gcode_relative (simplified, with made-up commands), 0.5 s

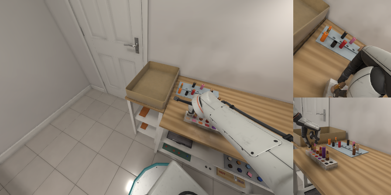R 446 271 68, 5 1 -100, 98 21 5, 5, tips 21 47 176, 22 83 178, 10 64 89, -15 61 79, -31 59 72. Base. Camera -5 213 611, 46 47 -75, 72 -70 0

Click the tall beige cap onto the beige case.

G91 G1 X0.1 Y-0.6 Z12.5 A0.0 B0.0 C0.0 S23.9
M100 (thumb) -0.2 -13.2 0.1
M100 (index) -0.7 12.9 -0.9
M100 (middle) -1.0 -1.9 13.7
M100 (ring) 1.1 -5.0 10.8
M100 (little) -0.3 -3.1 9.9
